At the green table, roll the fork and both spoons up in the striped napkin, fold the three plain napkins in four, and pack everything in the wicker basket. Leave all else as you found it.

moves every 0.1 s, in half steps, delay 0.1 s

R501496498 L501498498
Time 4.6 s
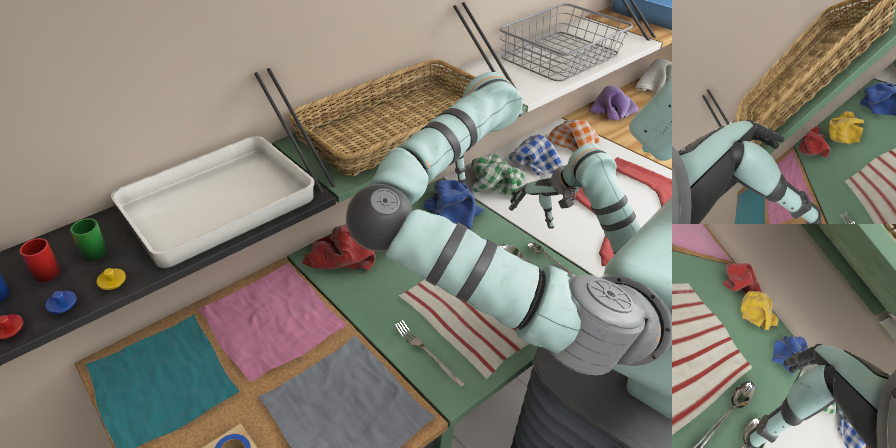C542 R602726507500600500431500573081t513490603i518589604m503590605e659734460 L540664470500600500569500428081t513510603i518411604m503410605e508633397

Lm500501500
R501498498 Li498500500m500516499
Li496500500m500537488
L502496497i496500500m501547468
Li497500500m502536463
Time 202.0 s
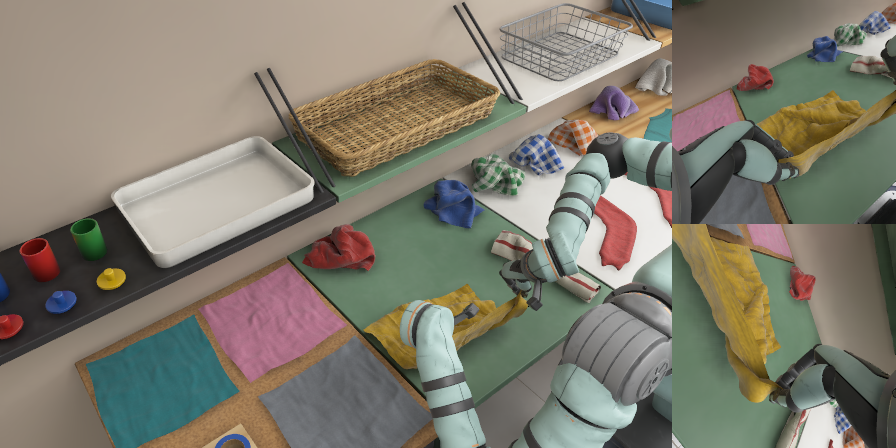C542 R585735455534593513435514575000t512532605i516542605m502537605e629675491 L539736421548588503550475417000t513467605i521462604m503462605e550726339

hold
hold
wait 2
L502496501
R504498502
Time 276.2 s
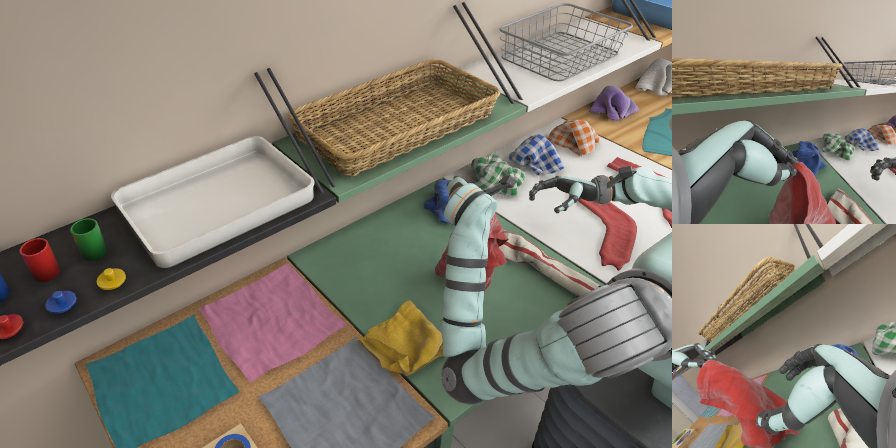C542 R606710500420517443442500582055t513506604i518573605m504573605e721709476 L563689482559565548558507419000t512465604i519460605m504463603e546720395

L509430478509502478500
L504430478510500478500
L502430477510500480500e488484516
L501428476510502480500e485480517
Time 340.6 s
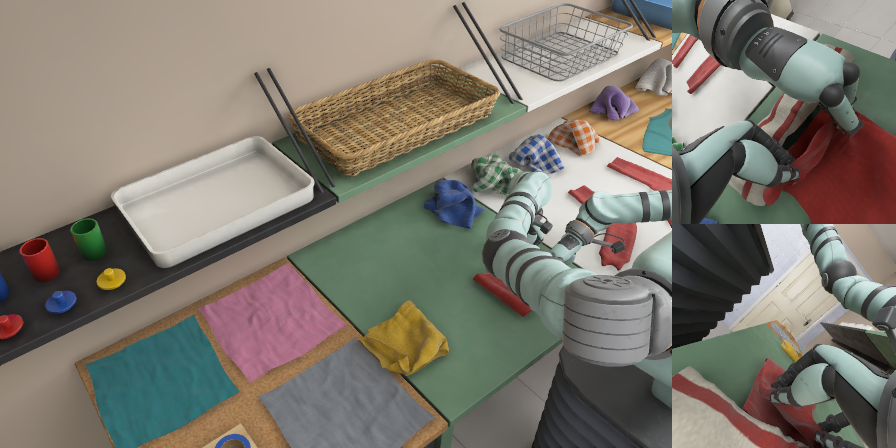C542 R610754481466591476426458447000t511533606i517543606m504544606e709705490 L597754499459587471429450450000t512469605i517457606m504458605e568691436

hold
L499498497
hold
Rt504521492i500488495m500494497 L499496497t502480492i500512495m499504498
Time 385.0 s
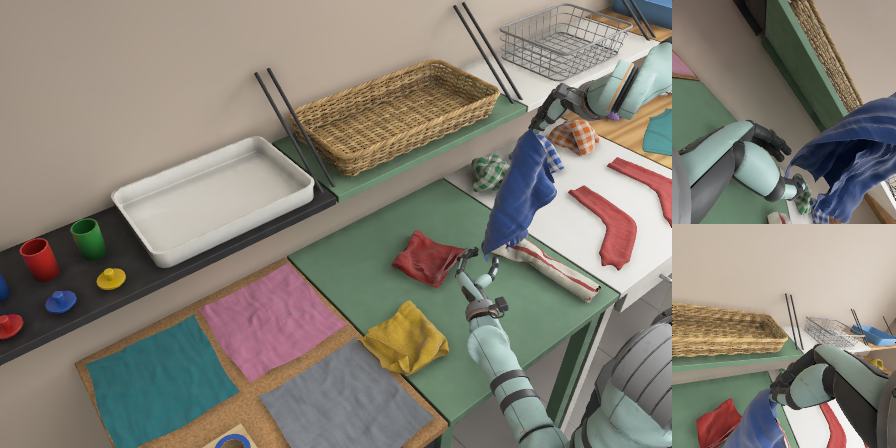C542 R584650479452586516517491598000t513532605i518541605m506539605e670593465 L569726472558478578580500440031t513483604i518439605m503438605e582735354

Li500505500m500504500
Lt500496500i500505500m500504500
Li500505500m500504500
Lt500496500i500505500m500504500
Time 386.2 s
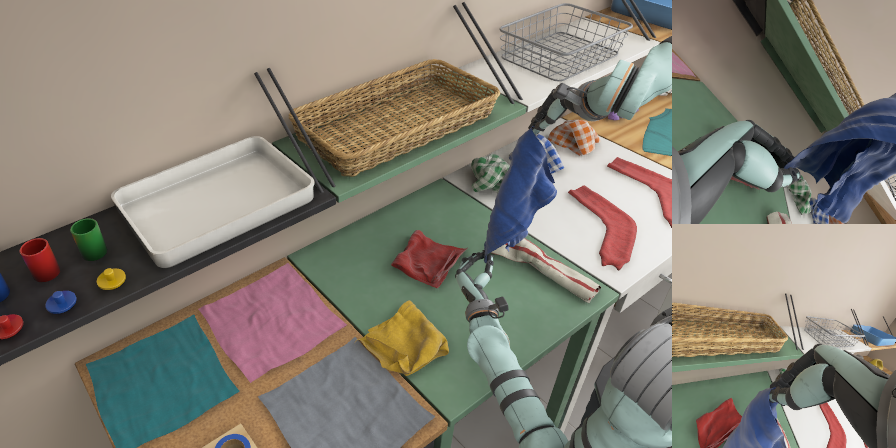C542 R584650479452586516517491598000t513532605i518541605m506539605e670593465 L569726472558478578580500440003t513470604i518457606m503452605e582735354

Lt500495500m500504500
Lt500495500m500505500
Lt500493500m500505500
Lt500492499m500505500
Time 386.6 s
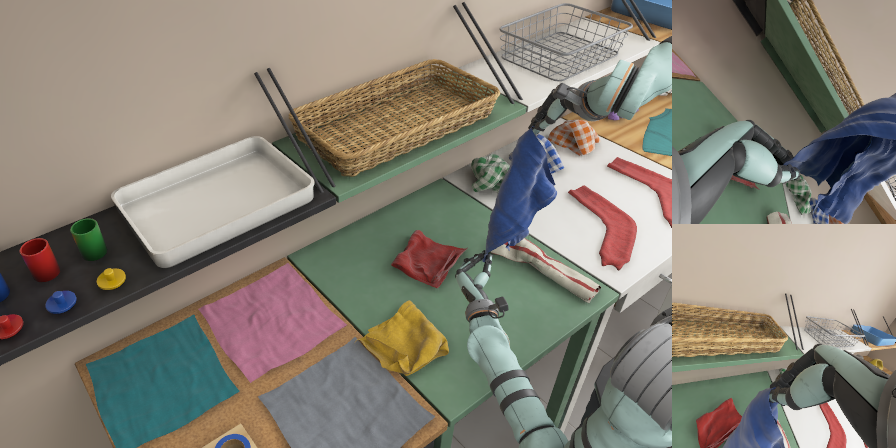C542 R584650479452586516517491598000t513532605i518541605m506539605e670593465 L569726472558478578580500440000t512468605i518459605m503457605e582735354

Lt501493498i499505498m500501499
Lt502485495i498510496m501504498
Lt503479492i498514494m501506497
Lt503477490i498515493m501507496
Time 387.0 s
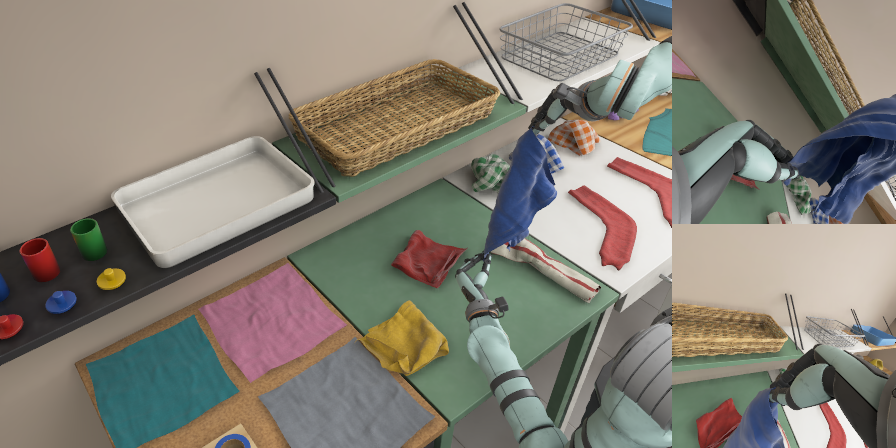C542 R584650479452586516517491598000t513532605i518541605m506539605e670593465 L569726472558478578580500440000t511467606i517459605m504458606e582735354

Lt504478491
hold
hold
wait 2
Le519500507
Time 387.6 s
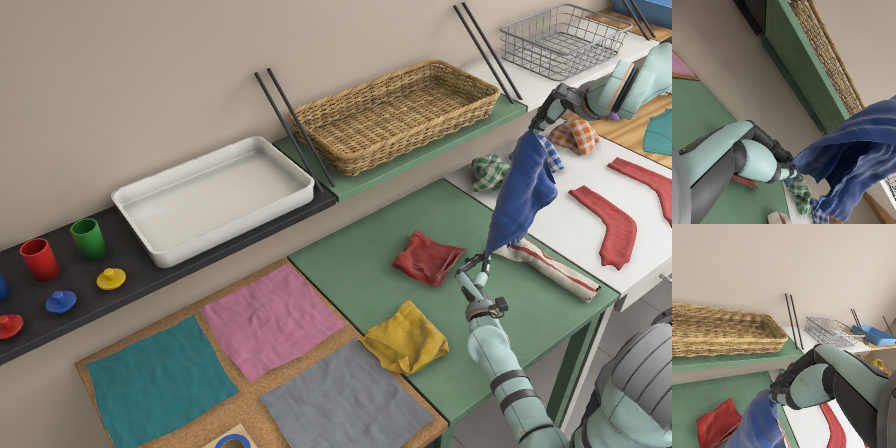C542 R584650479452586516517491598000t513532605i518541605m506539605e670593465 L569726472558478578580500440000t511466605i517460605m504458606e582735354

Le538502514
Le549502519
L501496498e544502519
R506498501499496502500 L498492495499502502500e514500507
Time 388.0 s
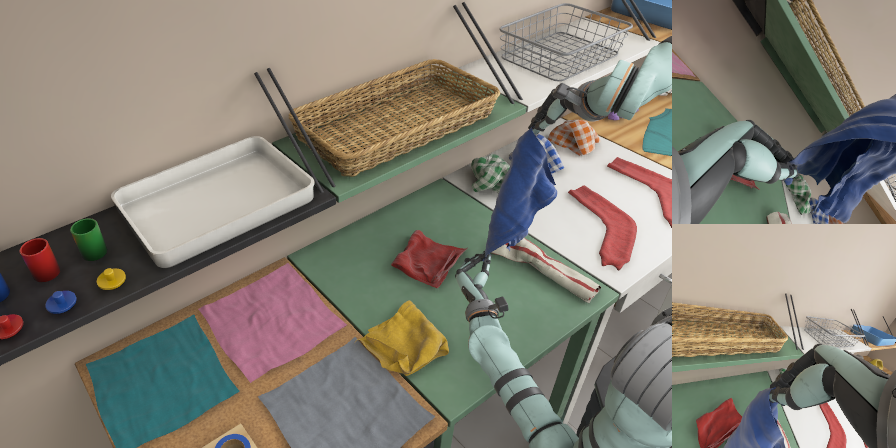C542 R584650479452586516517491598000t513532605i518541605m506539605e670593466 L569725472558478578580500440000t511466605i517460605m504458606e591736358

R511502505498492504500 L494486490496504505500
R518506513499486506500 L485476486491504509500
R527512517498480508500 L478466481488508512500
R533514520497476510500 L475458474484510515500e380474458
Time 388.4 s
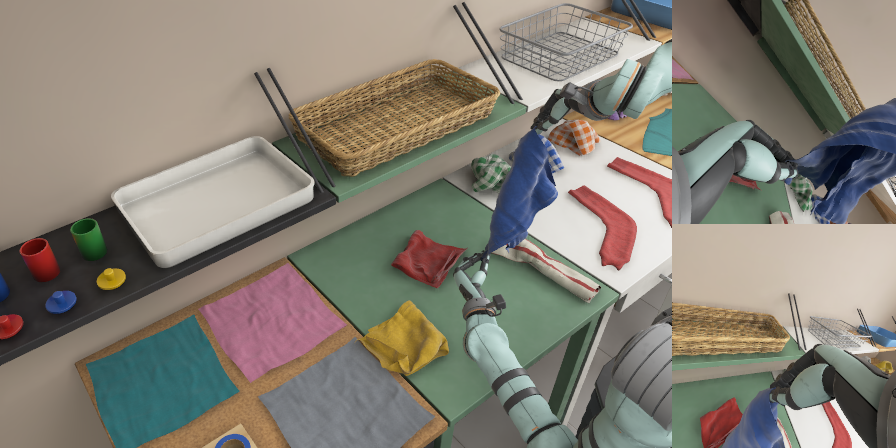C542 R586651481449585512511492599000t513532605i518541605m506539605e675595470 L567723471560483578579500439000t511466605i517460605m504458605e584735354

R535518524497474510500 L474454472483512516500e410474470
R535520524497472510500 L475452474481512516500e444480487
R532520522497472512500 L477452478481510517500e453480495
R529522518497472512500 L480452482481510517500
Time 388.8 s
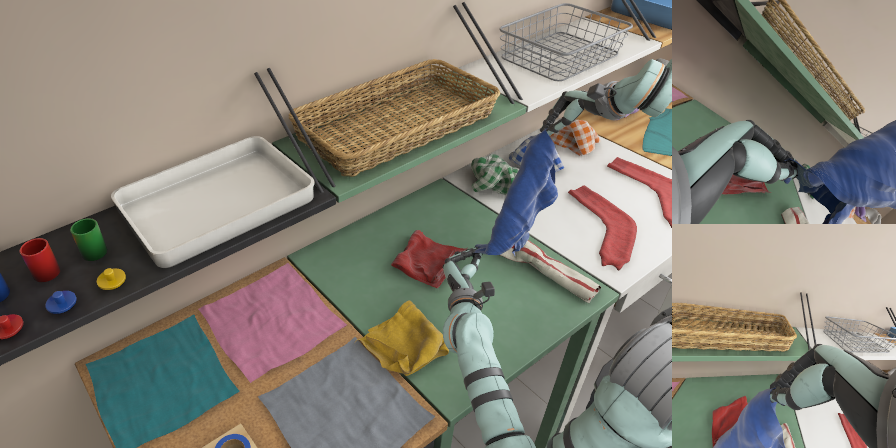C542 R594656486441580498489494599000t513532605i518541605m506540606e695607482 L560714464569503573573501431000t511466605i517460605m504458605e562729347

R525524517497474512500 L482452482481510516500
R520524514496480513500 L483452485482510518500
R519524511494484513500 L485454486481508522500
R519526511491486514500 L487454485481506522500
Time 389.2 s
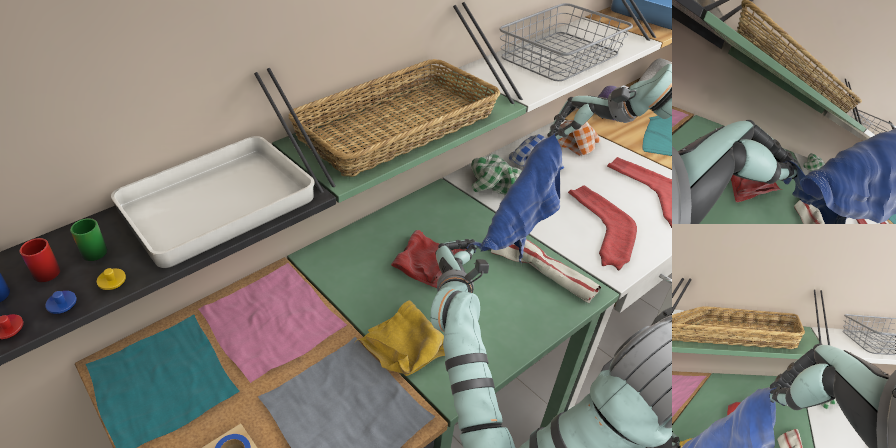C542 R598662489435574484472495596000t513533605i518541605m507540606e707618486 L556704461572524566568500426000t511466605i517460605m504458605e549722347

R519528511490488515500 L489454486482506523500
R517528510490490515500 L492454489482506523500
R515530510491490514500 L492454489482506524500
R515532510491488514500t502522491 L492452489482506524500
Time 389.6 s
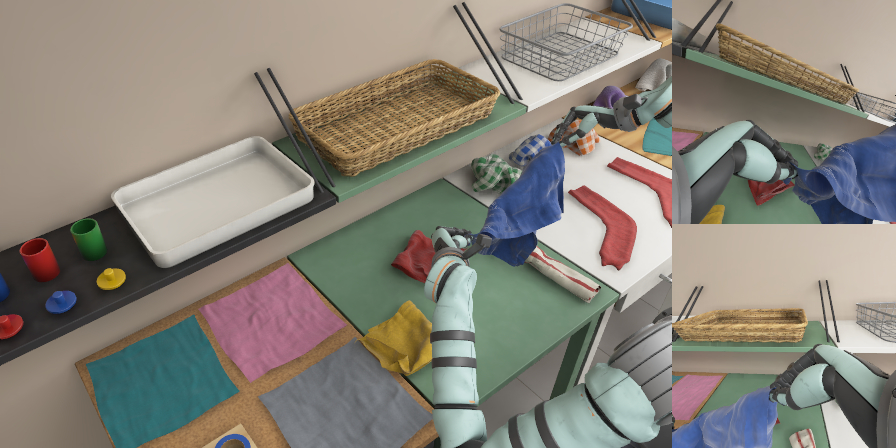C542 R601668491430566475465498594000t513533605i518541605m507541606e713624487 L554697459569542559565501424000t511466605i517460605m504458605e539714349

R514534509492488516500 L493452492481506522500e449436524
R512534508492488516500 L495454493481508522500
R510536507491488514500 L496454494482508524500
R507536503491488514500 L498452495482506524500
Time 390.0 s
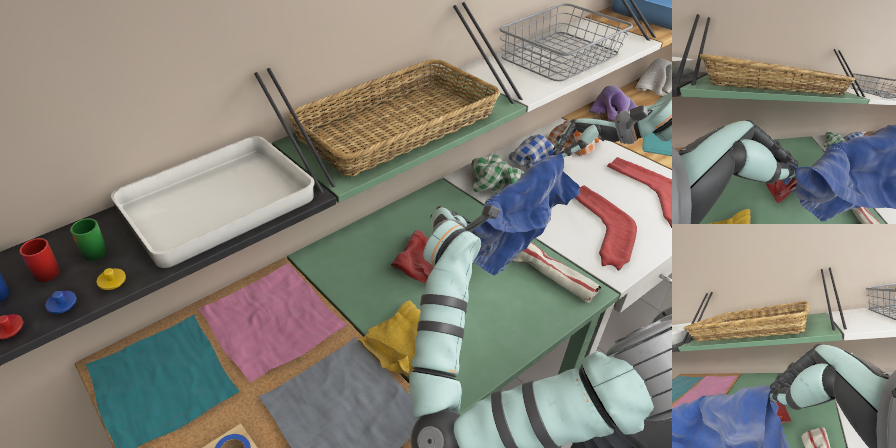C542 R604675493425556464456499590000t513533605i518541605m507541606e718633488 L551687457562562548561501421000t511466605i517460605m504458605e527699353

R506538501491490514500 L501450498482506523500
R503540499490492515500 L506450501482506523500
R499540497490492517500 L511450505483504525500
R499542497489494519500 L517448510485504526500
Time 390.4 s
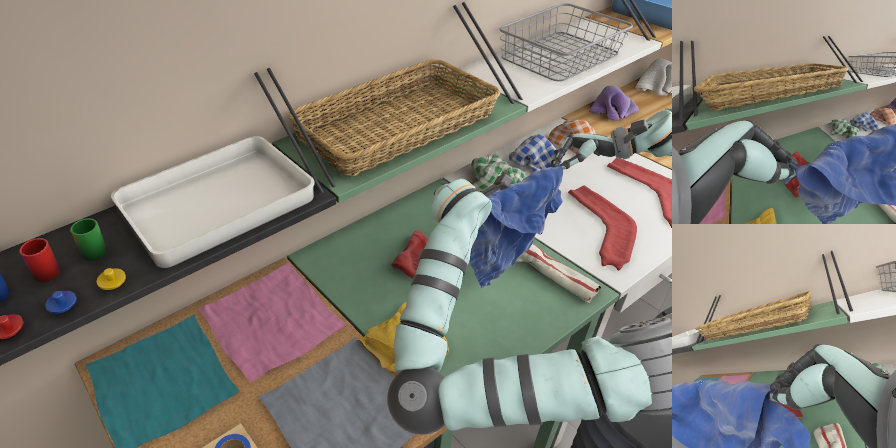C542 R605684494423545455449500586000t513533605i518541605m507541607e721644490 L551678456551578536557500418000t511466605i517460605m504459605e520682360

R495546496489496519500e510614498 L525446517487504527500e497432563
R495548493489496519500 L533446523487504527500e505432573
R493550492489496519500 L539446525487504527500e513424575
R487552489487496518500 L545446531487504527500e524422580
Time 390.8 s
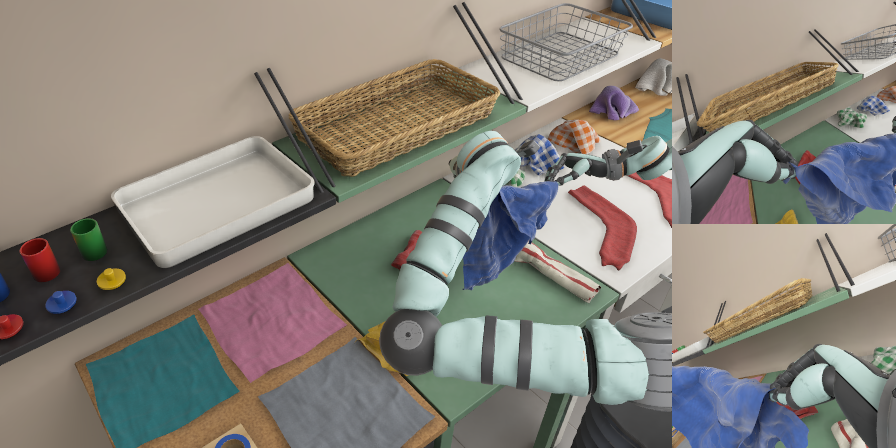C542 R603695493420528447445500584000t513533605i518541605m507541607e722673489 L556666461532592524554503416000t511466605i517460605m504459605e519661377

R486550489487498518500 L546446533487504527500e533424580
R486548487490498517500 L545450531489504523500
R486540487493498514500 L541456526490504520500
R490526489496498509500 L529470518494502513500
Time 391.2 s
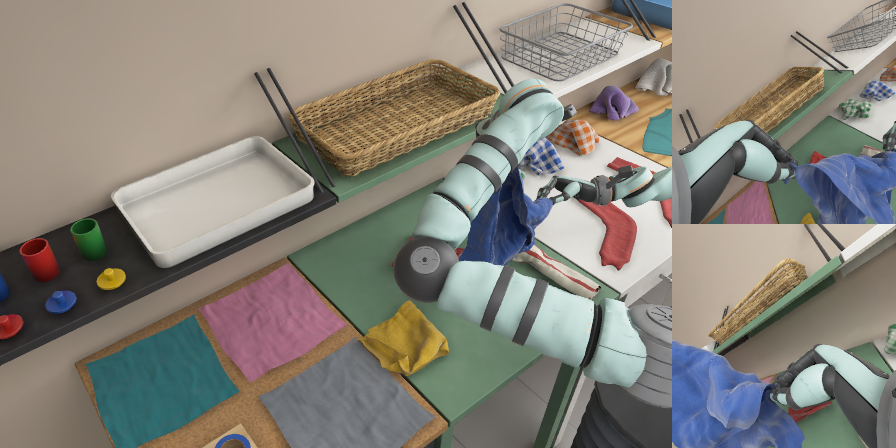C542 R600706491419513443443500582000t513533605i518540605m507541607e720693483 L566656468514598514551505414000t511466605i517460605m504459605e527645393

R493514492496498505500 L517482510497500507500
R496506494 L506490501
R498500495
hold
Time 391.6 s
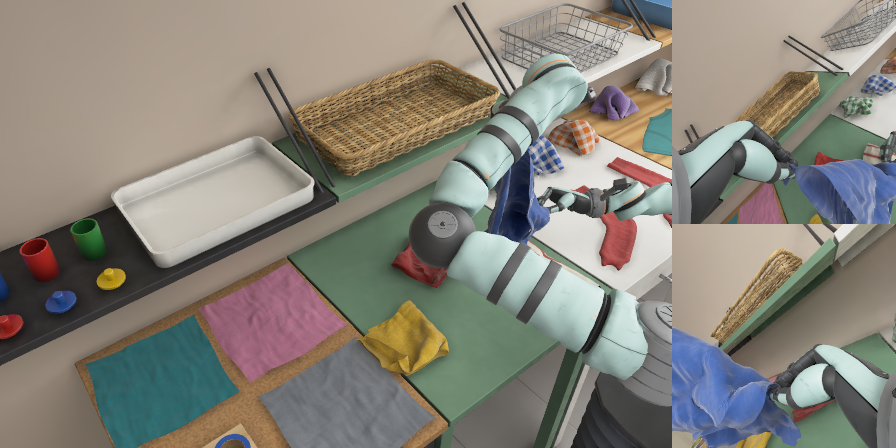C542 R599710490419509442442500581000t512533605i518540605m507542607e719696481 L569652470509599511551505414000t511466605i517460605m504459605e530641395

hold
hold
hold
R499496497
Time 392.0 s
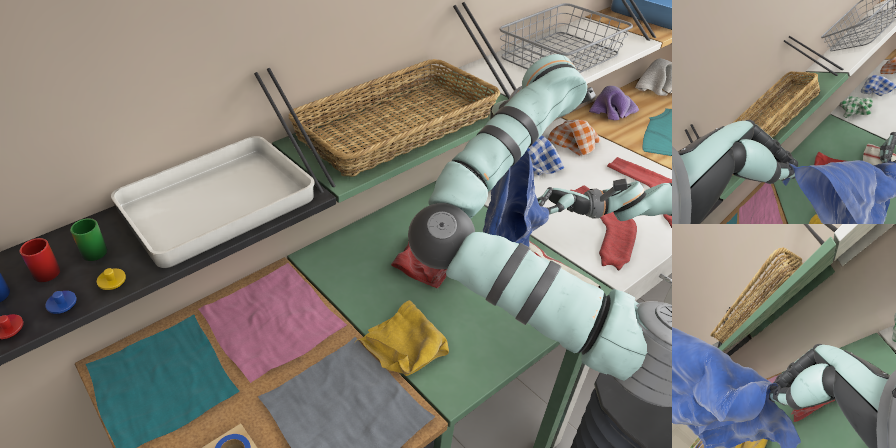C542 R599709490419509442442500581000t512533605i518540605m507542607e718696482 L569653470509599511551505414000t511466605i517460605m504459605e529641395

R498496499
hold
R499496497
hold
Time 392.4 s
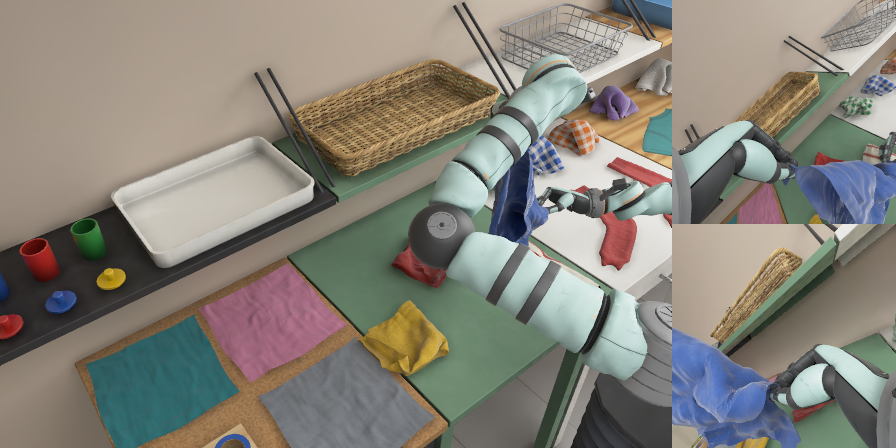C542 R598709490419509442442500581000t512533605i518540605m507542607e718696482 L569653470509599511551505414000t511466605i517460605m504459605e529641395

hold
hold
hold
hold
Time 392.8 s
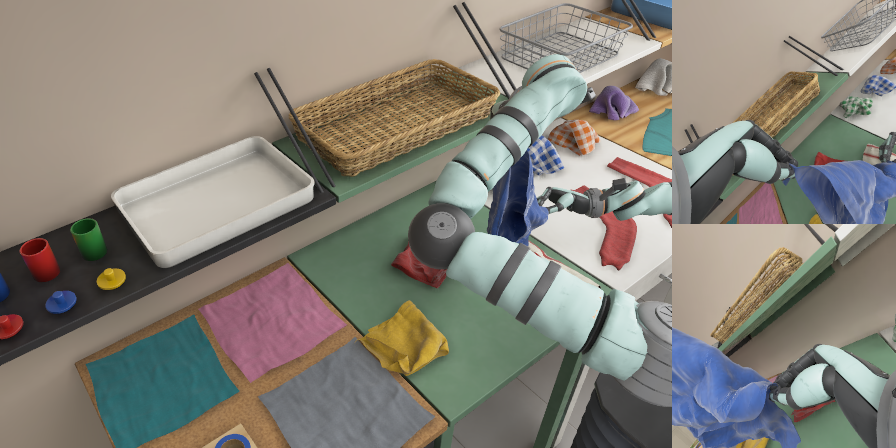C542 R598709490419509442442500581000t512533605i518540605m507542607e718696482 L569653470509599511551505414000t511466605i517460605m504459605e529641395

hold
hold
hold
hold
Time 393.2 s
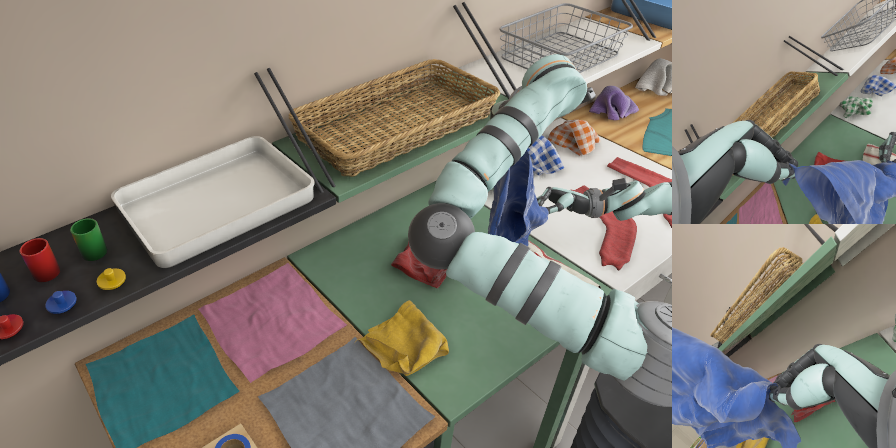C542 R598709490419509442442500581000t512533605i518540605m507542607e718696482 L569653470509599511551505414000t511466605i517460605m504459605e529641395

hold
hold
hold
hold
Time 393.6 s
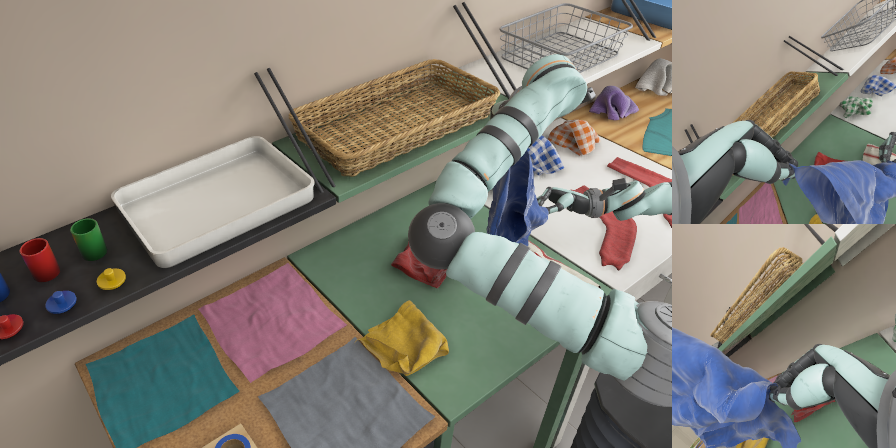C542 R598709490419509442442500581000t512533605i518540605m507542607e718696482 L569653470509599511551505414000t511466605i517460605m504459605e529641395

hold
hold
hold
Rt502515494i499494497m497495496
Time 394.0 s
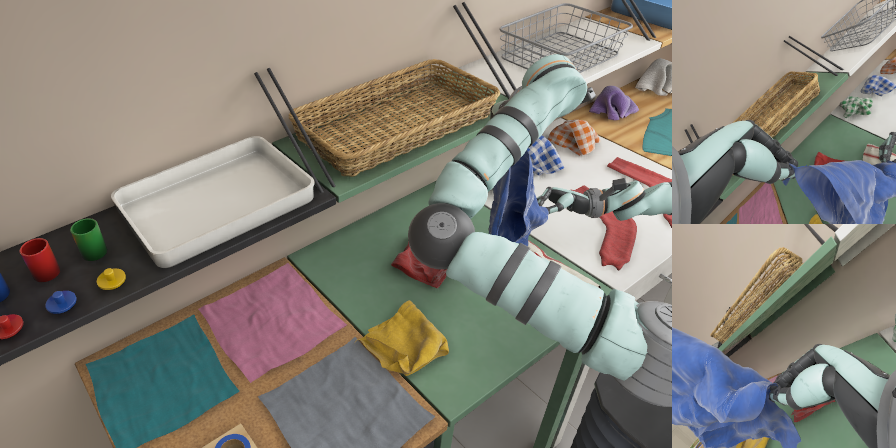C542 R598709490419509442442500581000t512533605i518540605m507542607e718696482 L569653470509599511551505414000t511466605i517460605m504459605e529641395

Rt501499499i500508501m497506499
Rt500485500i500519501m498517499
Rt501482500i500520500m499519499
Rt500484500i500516500m499516500
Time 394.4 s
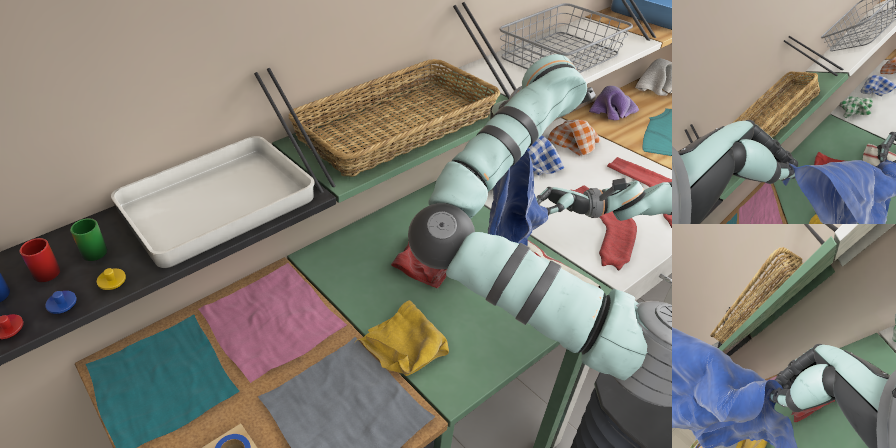C542 R598709490419509442442500581012t512527605i518552606m504552606e718696482 L569653470509599511551505414000t511466605i517460605m504459605e529641395

Ri500507500m499507500
Rt500497500i500502500
hold
hold
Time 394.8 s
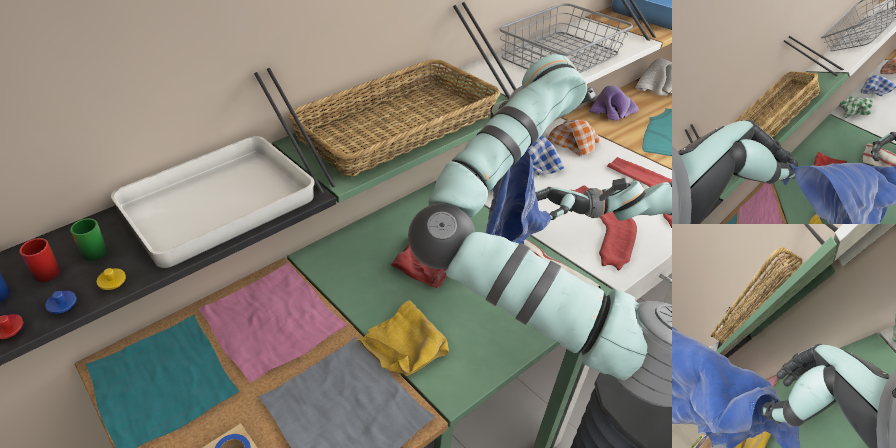C542 R598709490419509442442500582034t512516605i518562606m503562605e718696482 L569653470509599511551505414000t511466605i517460605m504459605e529641395

hold
hold
hold
hold
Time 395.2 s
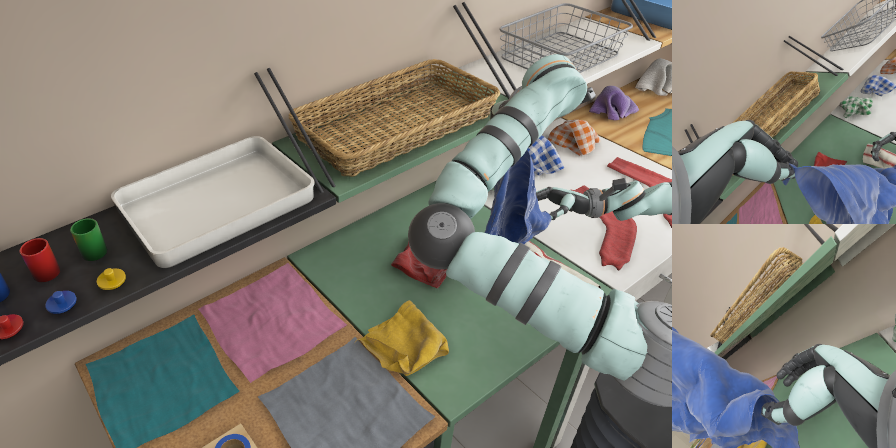C542 R598709490419509442442500582034t512516605i518562606m503562605e718696482 L569653470509599511551505414000t511466605i517460605m504459605e529641395

R512498503501502503500
R525500508497504505500
R532502502495506506500
R534502494496508509500
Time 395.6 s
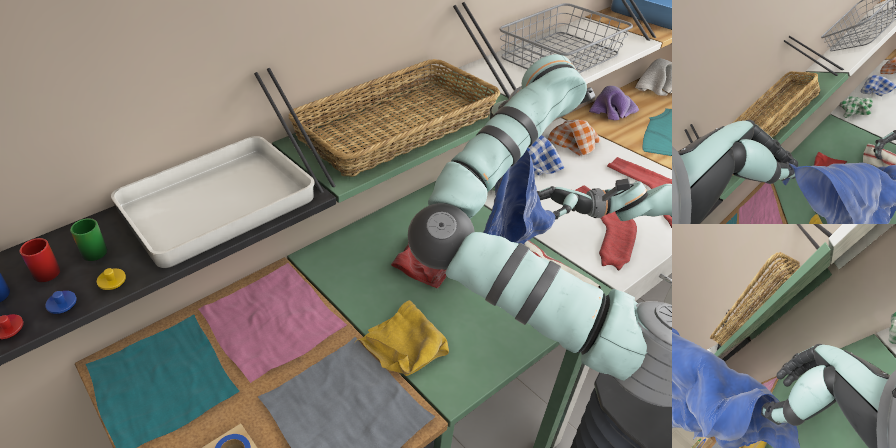C542 R601710491418507443443500582034t512516605i518562606m503562605e720697480 L569653470509599511551505414000t511466605i517460605m504459605e529641395

R527504480495510511500
R518508467495514511500
R510506465496514509500
R504504469497510507500
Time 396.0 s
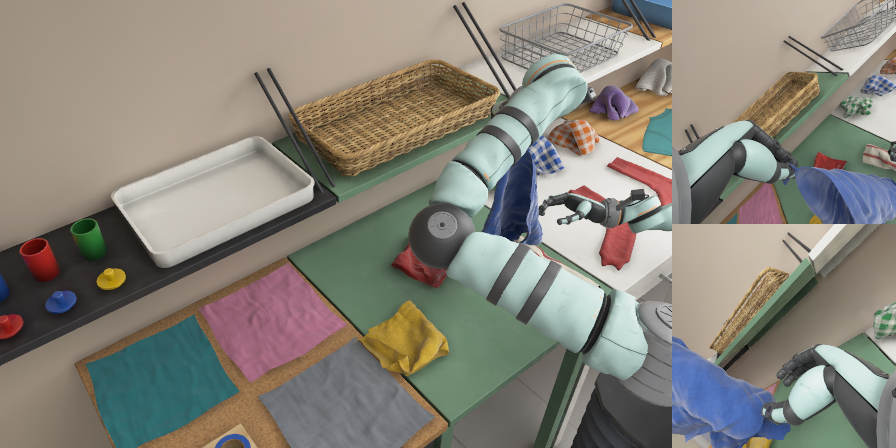C542 R607711487413498451451500587034t512516605i518562606m503562605e726709466 L569653470509599511551505414000t511466605i517460605m504459605e529641395

R501500480
hold
hold
hold
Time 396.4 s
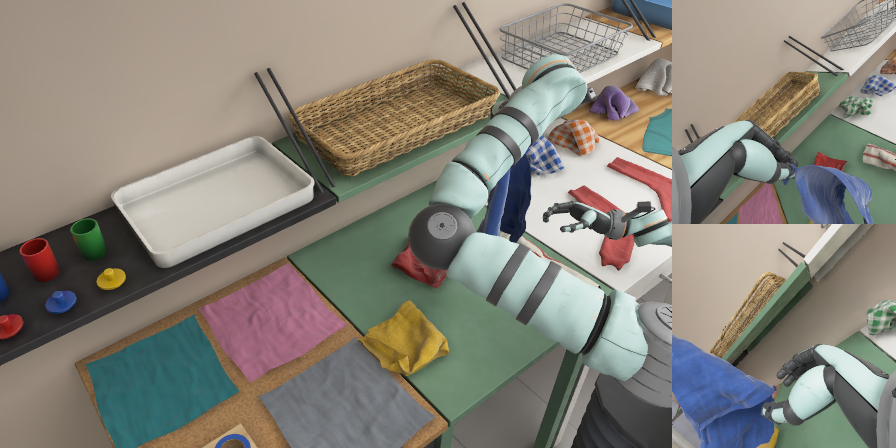C542 R607712484411495454454500589034t512516605i518562606m503562605e727712463 L569653470509599511551505414000t511466605i517460605m504459605e529641395

hold
hold
hold
hold
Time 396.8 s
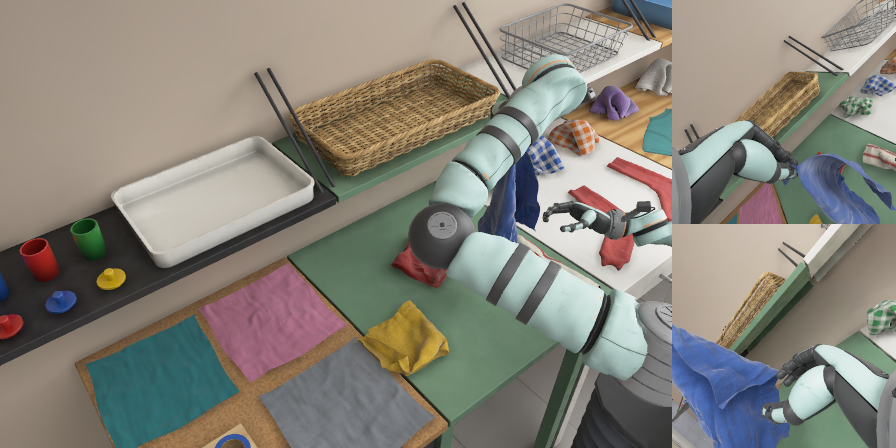C542 R607712484411495454454500589034t512516605i518562606m503562605e727712463 L569653470509599511551505414000t511466605i517460605m504459605e529641395

R499498497
hold
hold
hold
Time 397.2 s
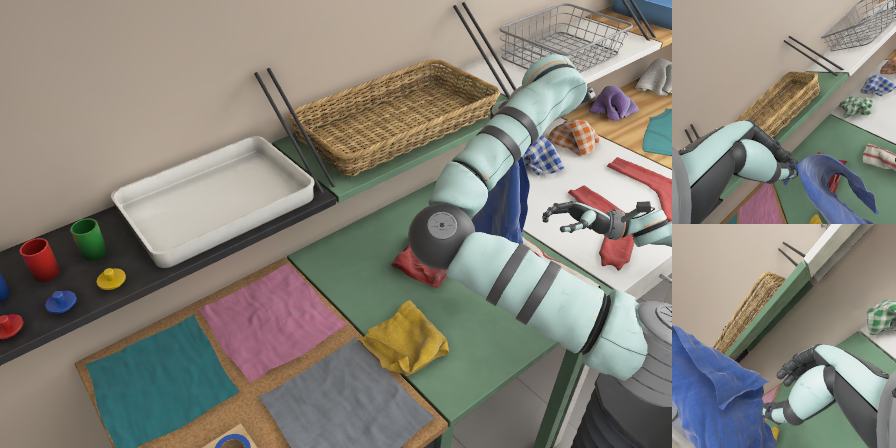C542 R607712484411495454454500589034t512516605i518562606m503562605e726712463 L569653470509599511551505414000t511466605i517460605m504459605e529641395

hold
hold
hold
hold
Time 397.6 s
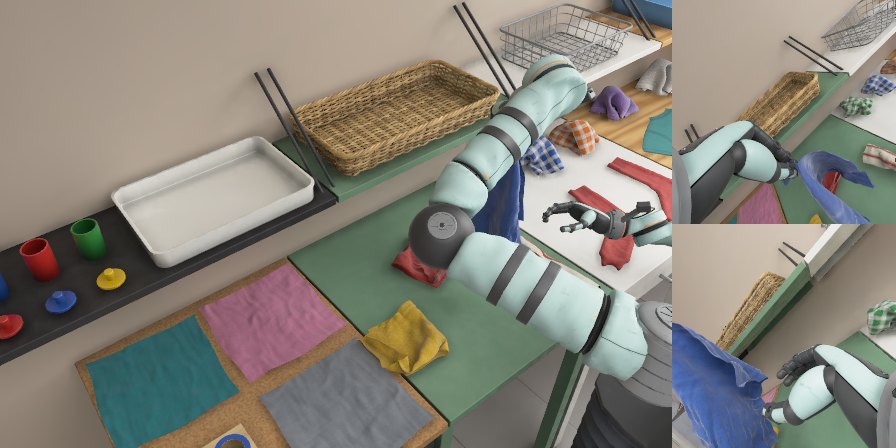C542 R607712484411495454454500589034t512516605i518562606m503562605e726712463 L569653470509599511551505414000t511466605i517460605m504459605e529641395

hold
hold
hold
hold
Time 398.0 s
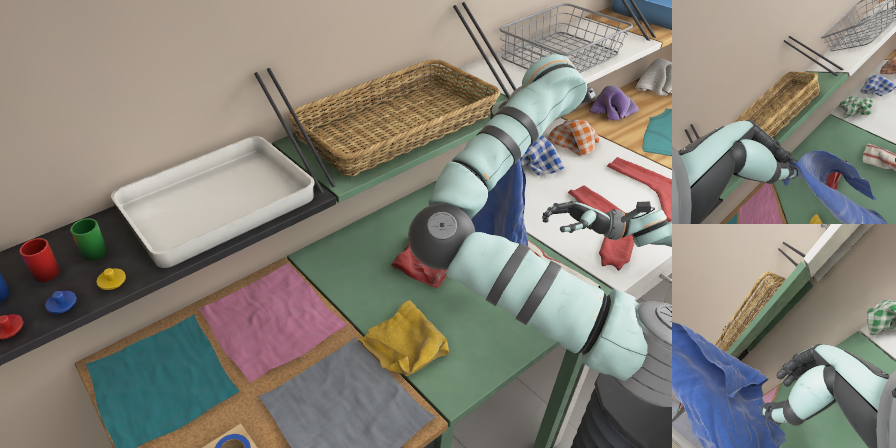C542 R607712484411495454454500589034t512516605i518562606m503562605e726712463 L569653470509599511551505414000t511466605i517460605m504459605e529641395

hold
hold
hold
hold
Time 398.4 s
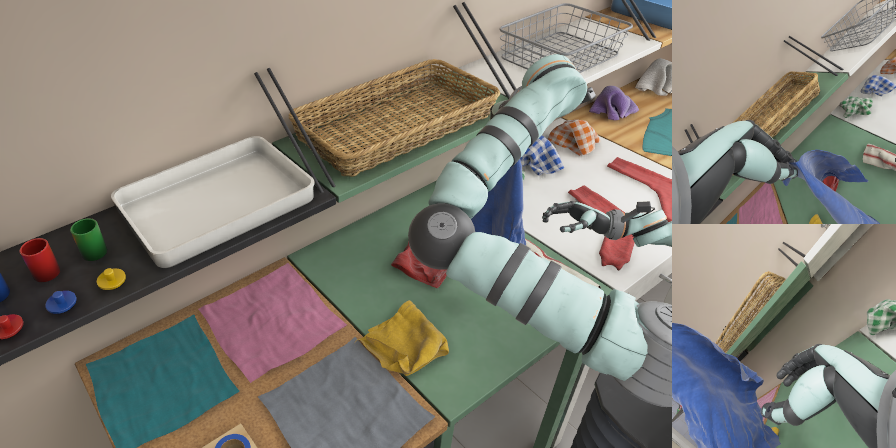C542 R607712484411495454454500589034t512516605i518562606m503562605e726712463 L569653470509599511551505414000t511466605i517460605m504459605e529641395

hold
hold
hold
hold
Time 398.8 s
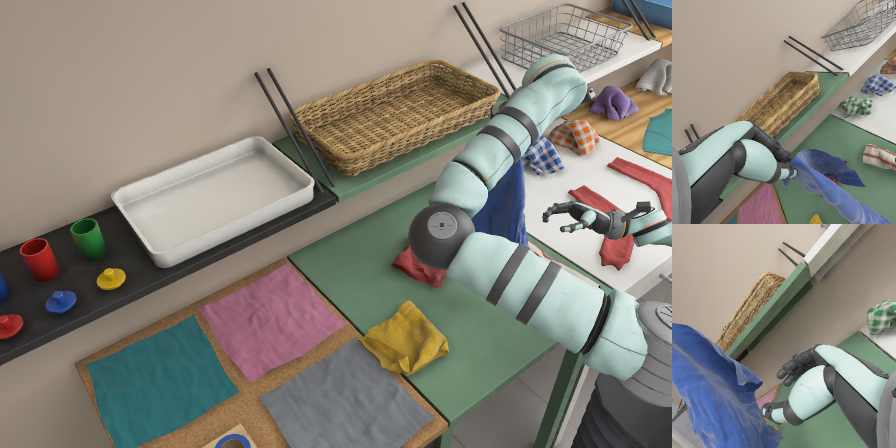C542 R607712484411495454454500589034t512516605i518562606m503562605e726712463 L569653470509599511551505414000t511466605i517460605m504459605e529641395

hold
hold
hold
hold
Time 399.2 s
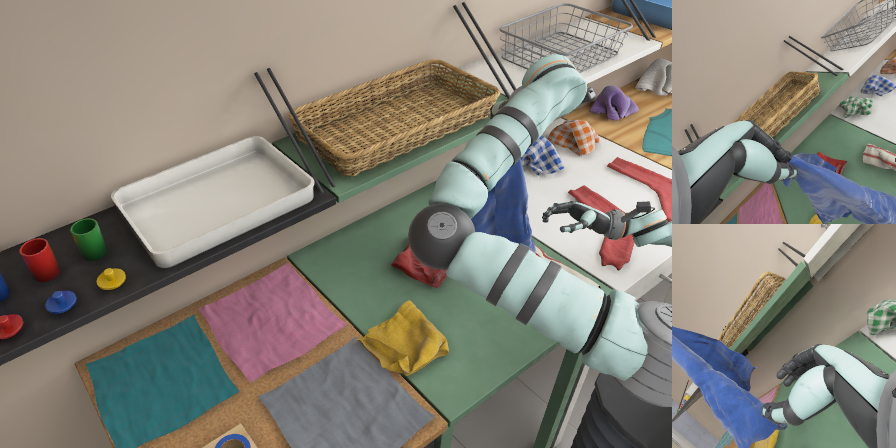C542 R607712484411495454454500589034t512516605i518562606m503562605e726712463 L569653470509599511551505414000t511466605i517460605m504459605e529641395

hold
hold
hold
hold
